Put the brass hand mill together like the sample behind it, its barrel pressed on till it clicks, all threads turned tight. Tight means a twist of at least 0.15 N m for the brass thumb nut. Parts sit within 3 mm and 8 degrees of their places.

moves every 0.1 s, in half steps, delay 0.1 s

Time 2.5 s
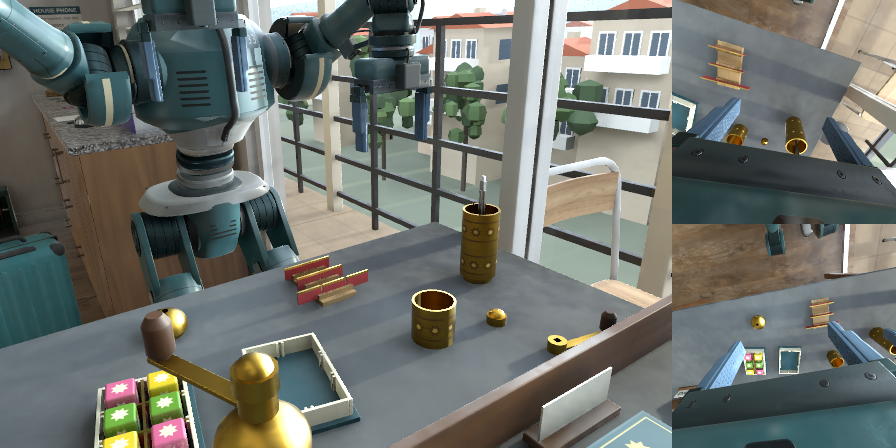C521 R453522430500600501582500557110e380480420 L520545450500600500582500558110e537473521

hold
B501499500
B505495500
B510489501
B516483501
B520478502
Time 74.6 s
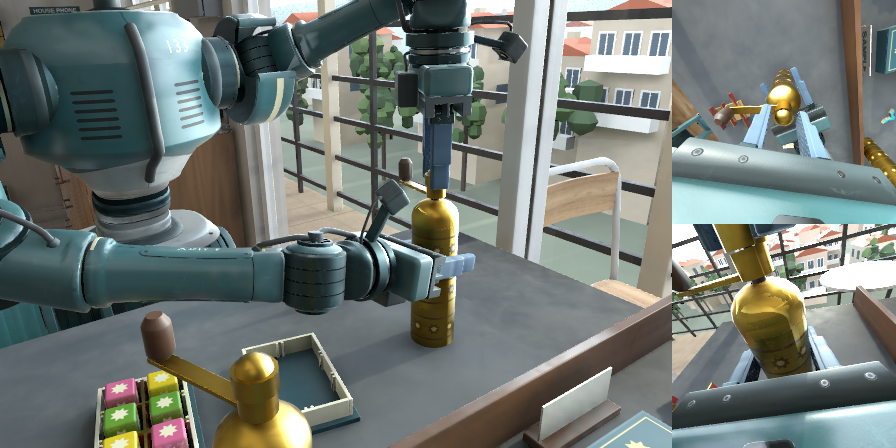C521 R533569398574521564565500424054e418546357 L526543391500600500523500403035e536486466

L500500500501390499500e489478500
L500500500501414499500
L500500500500446500477
L500500500500476500500
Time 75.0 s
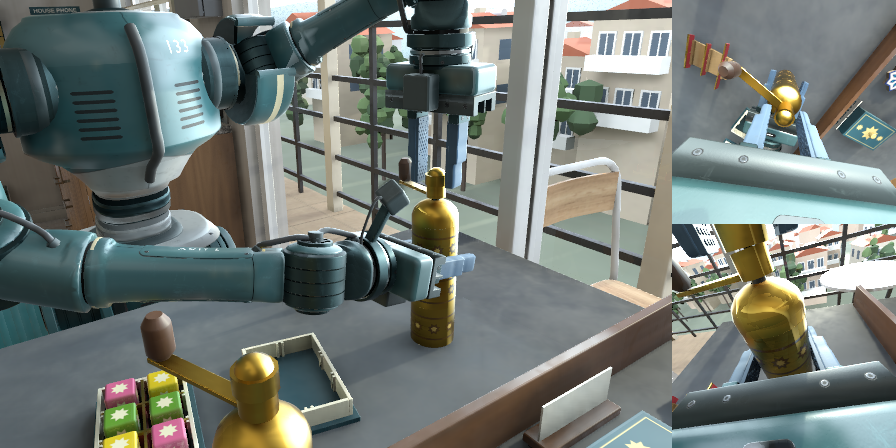C521 R533569398574521564565500424054e418546357 L526543391500600500581500441035e534482466

hold
L499500501500500500500
L499500501500514500500
L500500500500536500500
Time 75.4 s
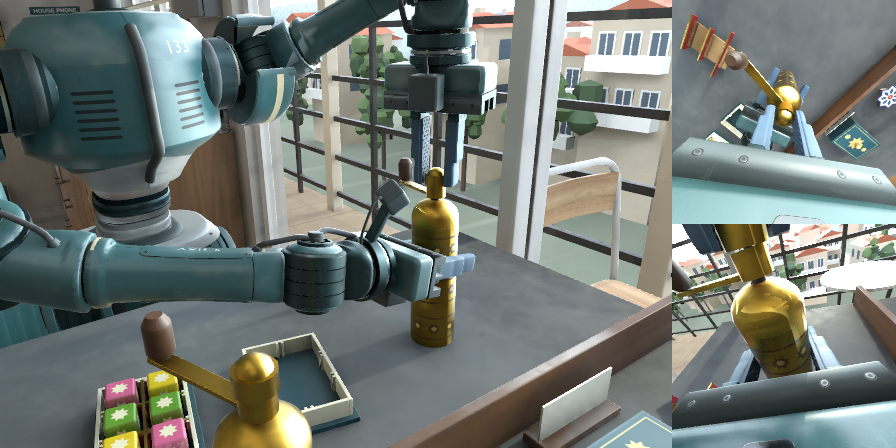C521 R533569398574521564565500424054e418546356 L526543391500600500584500445025e534483466

L500500500500566500500
L500500500500596503500
L500500500500614503500
L500500500500620503500e507514502
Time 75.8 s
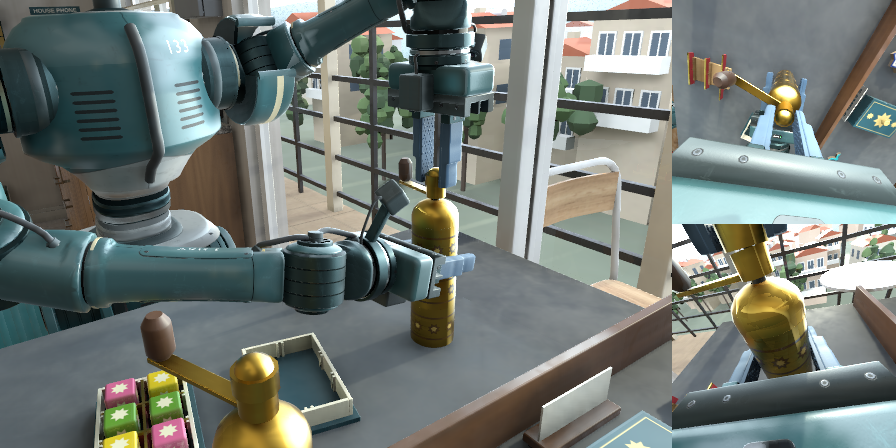C521 R533569398574521564565501424054e418546356 L526543391500600500544500410025e536486466

L500500500499622501500
L499500501499622501500
L500500500500622503500
L500500500500622503500
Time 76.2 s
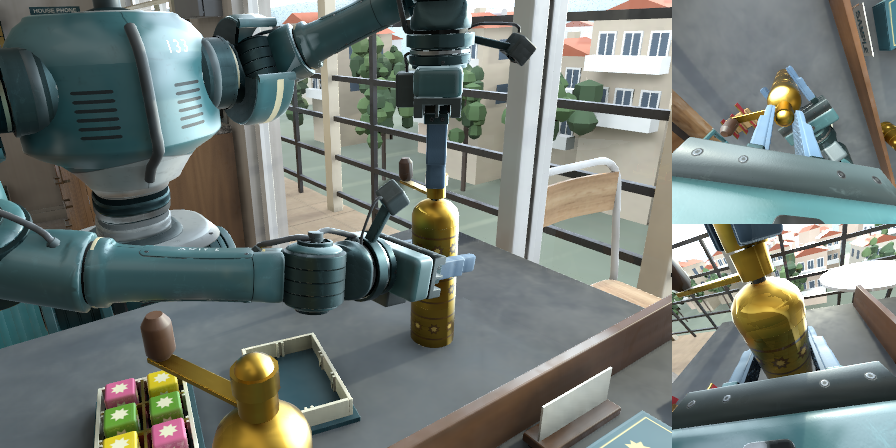C521 R533569398574521564565501424054e418546357 L526543391500600500460500408025e537489466

L500500500500622503500e504512499
L499500499499622501500
L499500499499622501500
L499500499500622503500
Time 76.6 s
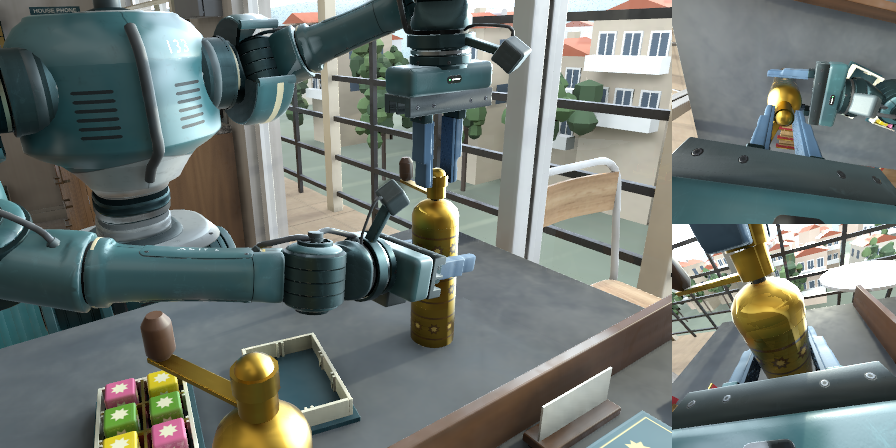C521 R533569398574521564565501424054e418546357 L526543392501600500404501471025e538492466

L499500499500622503500
L499500499500622503500e503510500
L497500500500622503500
L497500500501622504500
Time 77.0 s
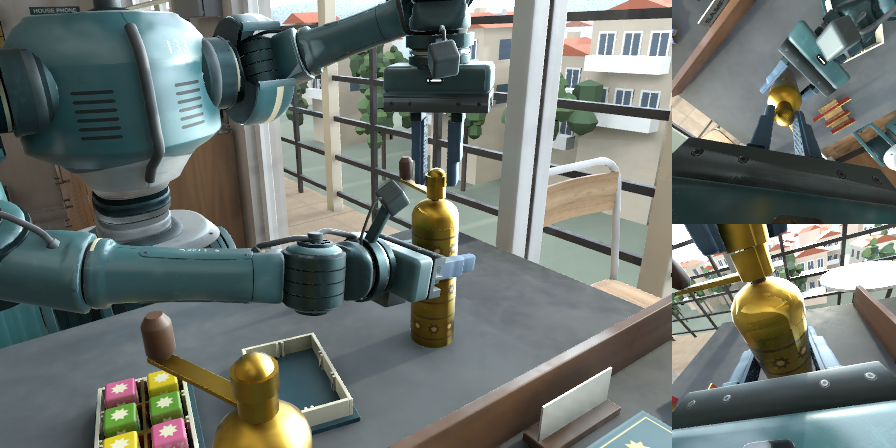C521 R533569398574521564565501424054e418546356 L526543391501600500416501555025e539495465

L497500500501622504500
L497502500501622504500e503510497
L497502500501622504500
L497502500503622503500
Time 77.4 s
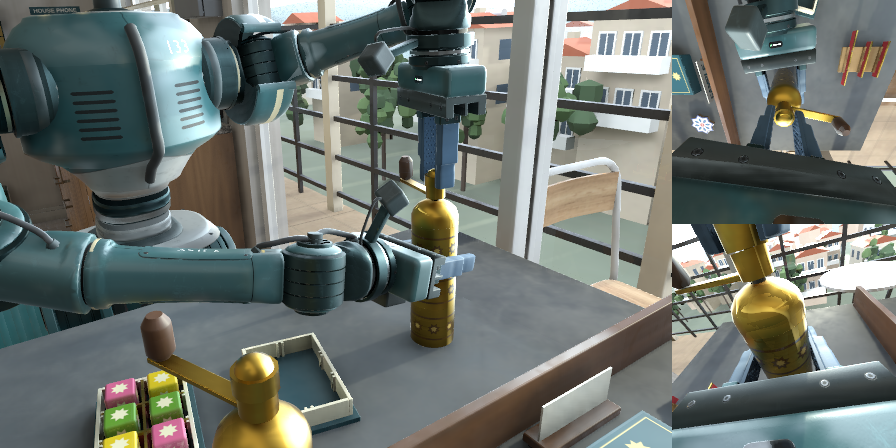C521 R533569398574520564565500424054e418546357 L526543391501600499488501599025e540497465

L497502500503622503500
L499502501503622503500e501508499
L499502501501622501500
L499502501501622501500
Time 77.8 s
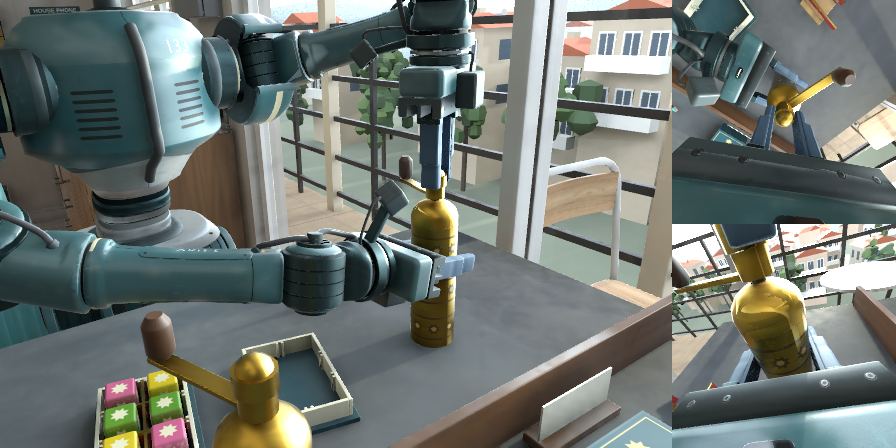C521 R533569398574521564565500424054e418546357 L526543391500600500568500574025e540499465

L499502501501610501500
L499502501501588501500
L499502501501556501500
L499502501501526501500
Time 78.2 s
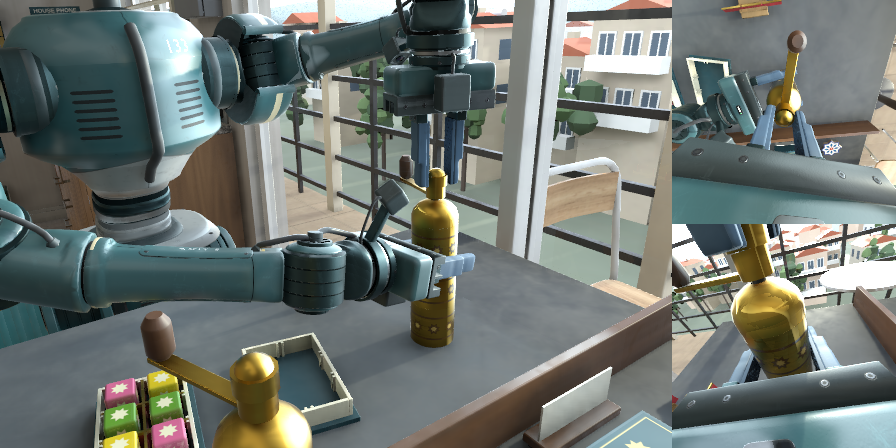C521 R533569398574521564565500424054e418546357 L526543391501600499599499512025e540501464

hold
hold
L499502501501500501510
L499502501501500501509
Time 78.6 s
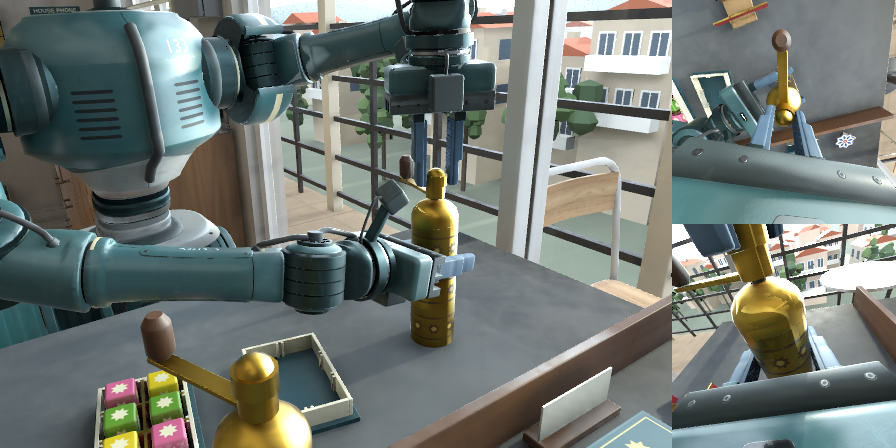C521 R533569398574521564565500424054e418546357 L526543391501600499600499505025e540502464

hold
hold
L500498500500494500500e499492501
L501498499500476500500e498490504
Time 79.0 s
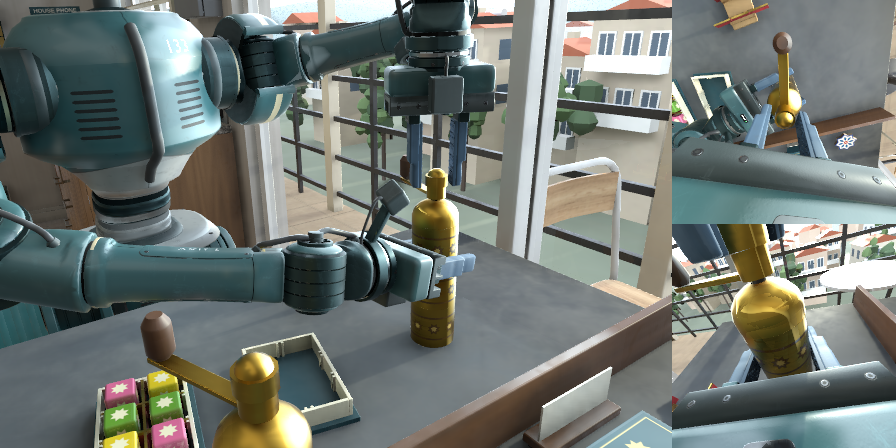C521 R533569398574521564565501424054e418546357 L526544392500600500600500505034e540501464

L501498499500450500500
L500500500500418500500
L500500500500396500500
L500500500499384499500
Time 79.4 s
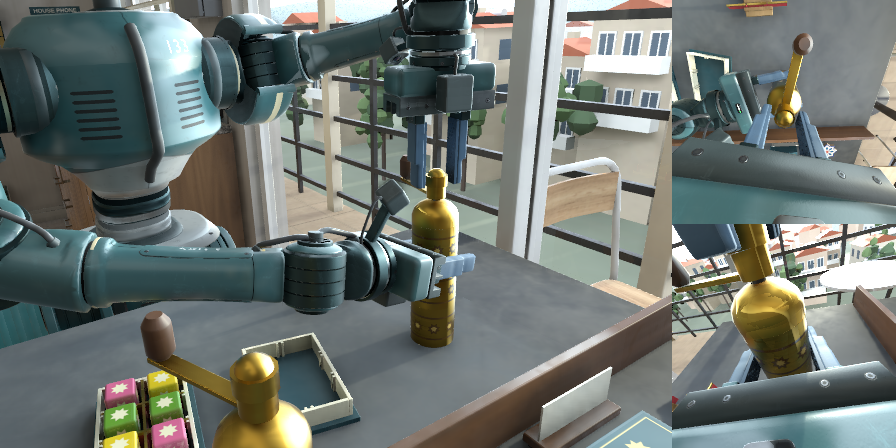C521 R533569398574521564565500424054e418546357 L526544391500600500588500547034e540500465

L500500500500380497500e497486503
L500500500501380499500
L500498500500380500500
L500500500499380499500
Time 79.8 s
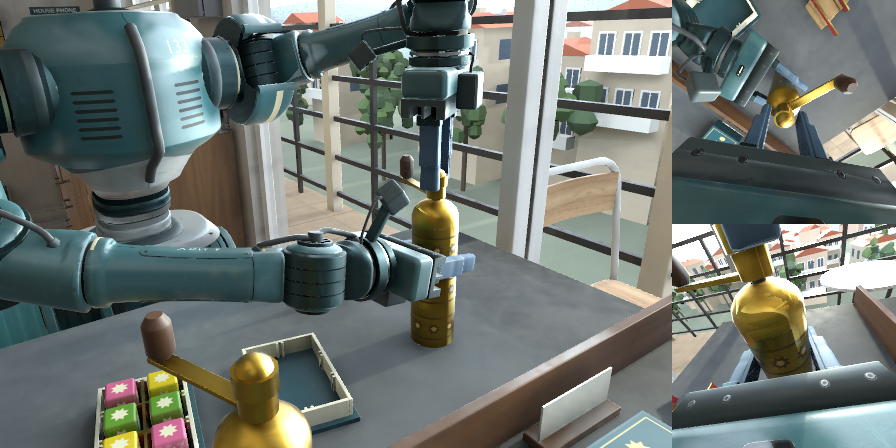C521 R533569398574521564565500424054e418546357 L526544391500600500523500597034e540498465

L500500500500380497500e497486503
L500500500501382499500
L500500500500382500500
L500500500499380499500e496484504
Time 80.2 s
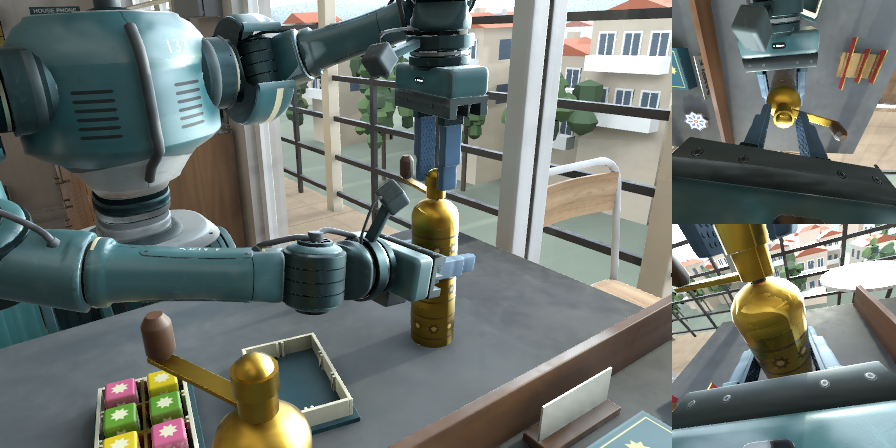C521 R533569398574521564565500424054e418546357 L526544391500600501442499582034e539496465

L500500500500380497500
L500500500500380497500
L500500500500380500500
L500500500500380500500
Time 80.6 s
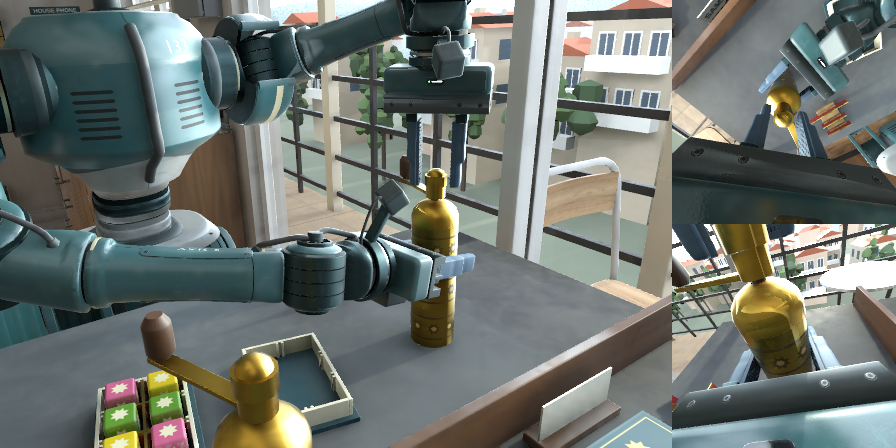C521 R533569398574521564565501424054e418546357 L526544391500600500400500510034e538493466

L500500500501380499500e494484503
L500500500500382497500
L500498500500382497500
L499500501499380499500
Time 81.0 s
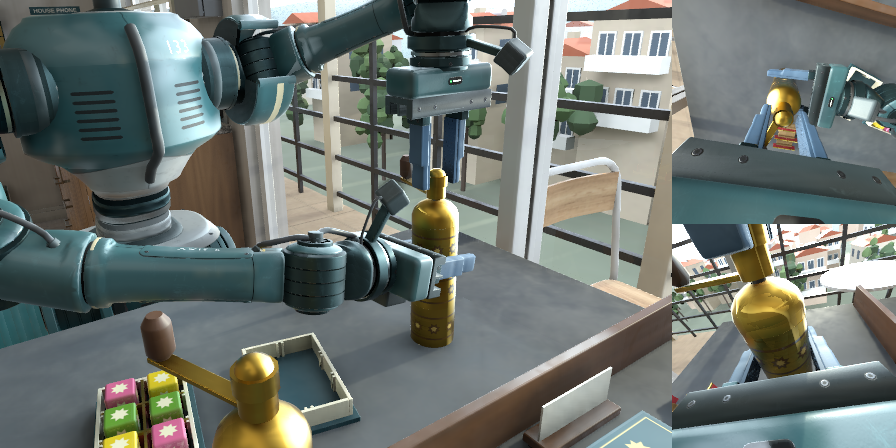C521 R533569398574521564565500424054e418546356 L526544391500600500427500432034e537490466

L500500500500380500500e493480501
L500500500500380500500
L500498500501382499500
L500500500501382499500
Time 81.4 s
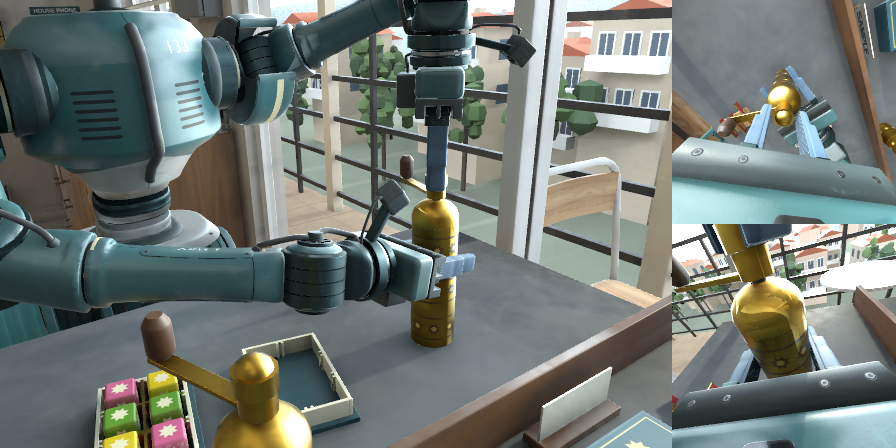C521 R533569398574521564565500424054e418546357 L526544391500600500504500400034e536487466

L500500500501384499500
L500500500499404499500
L500500500499430499478
L500500500500462500500e494488500
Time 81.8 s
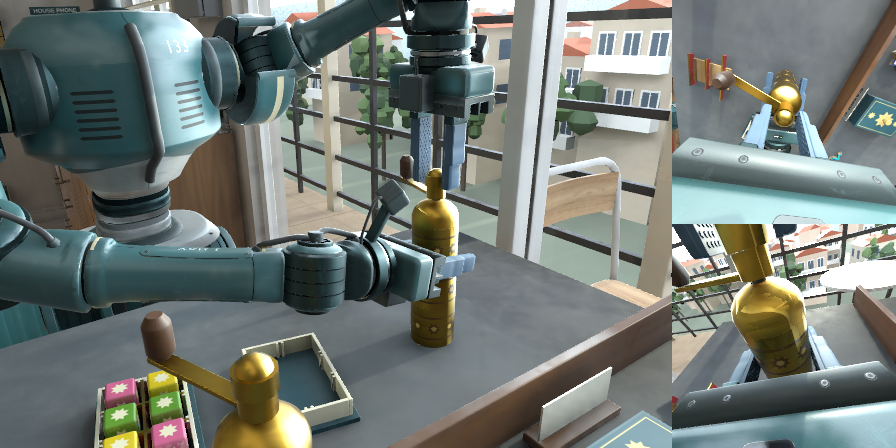C521 R533569398574521564565500424054e418546357 L526544391500600500570500429034e535484466

hold
L500498500500498500500
L499498501500504500500
L500498500500522500500
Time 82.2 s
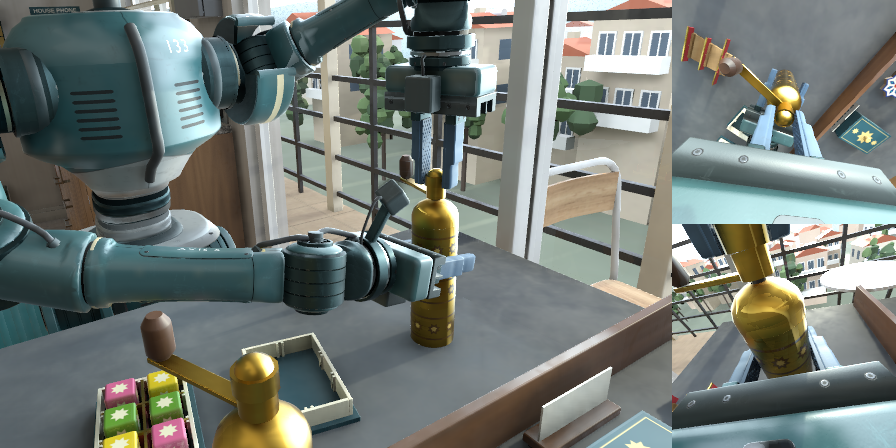C521 R533569398574521564565500424054e418546357 L526544391500600500578500437025e534483466

L500498500500548500500
L500498500501578501500
L500498500501602501500
L499498501500614503500
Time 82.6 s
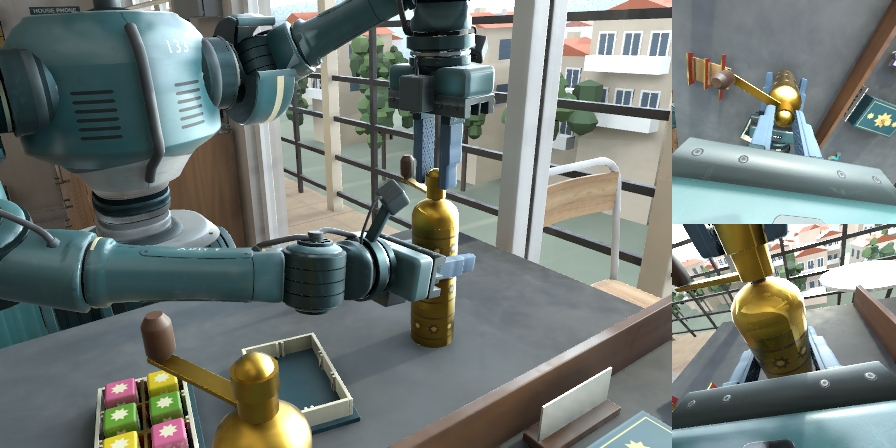C521 R533569398574521564565501424054e418546357 L526544391500600500546500411025e536486466

L499498501500616503500
L499500501500616503500e506512500
L500500500501616501500
L500500500501616501500
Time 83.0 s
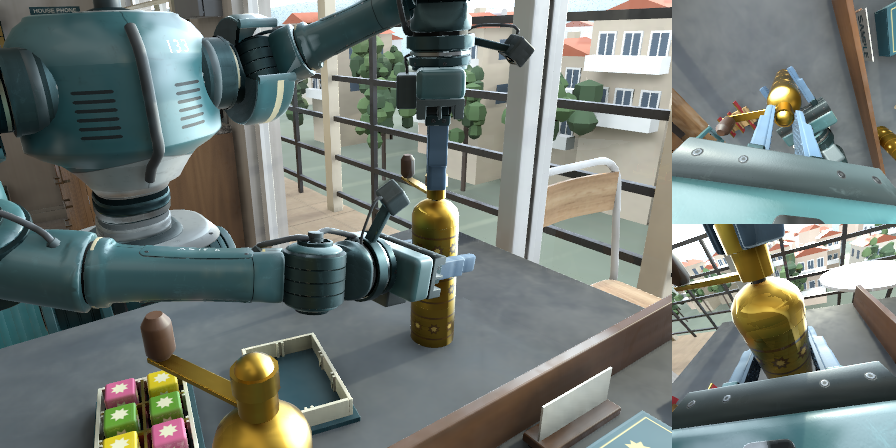C521 R533569398574521564565501424054e418546357 L526544391500600500466500406025e537489466

L500500500500616503500
L500500500500618503500
L499500499499618501500e503510500
L499500499499616501500
